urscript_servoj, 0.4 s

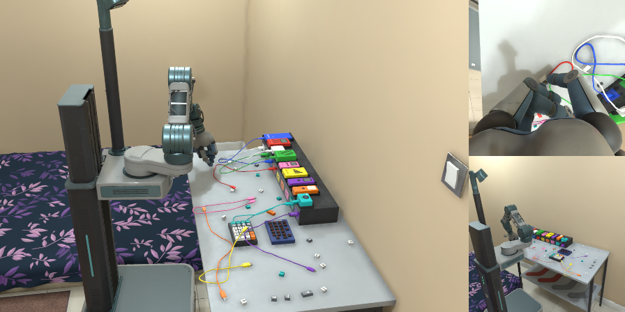R joints 24 -112 42 105 24 35 89, 339 295 43, 33 -9 -94, 91 -22 34, 0, tips 0 21 128, 13 0 157, 0 -19 95, -14 0 158. Torso joints 583. Base. Camera 322 -1707 1115, 6 89 -46, 100 -6 2
servoj([0.4143, -1.9559, 0.7380, 1.8280, 0.4147, 0.6144, 1.5467])
rq_move(255)
set_thumb([0.000, 0.021, 0.128])
set_index([0.013, 0.000, 0.157])
set_middle([0.000, -0.019, 0.095])
set_ring([-0.014, 0.000, 0.158])
set_torso([0.583])
set_base([0.000, 0.000, 0.0000])

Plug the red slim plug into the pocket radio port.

servoj([0.3413, -1.9151, 0.8232, 1.6360, 0.4108, 0.8691, 1.9749])
set_thumb([0.000, 0.027, 0.122])
set_index([0.005, 0.000, 0.154])
set_middle([0.000, -0.023, 0.098])
set_ring([-0.007, 0.000, 0.154])
set_torso([0.580])
set_base([0.000, 0.000, -0.0004])
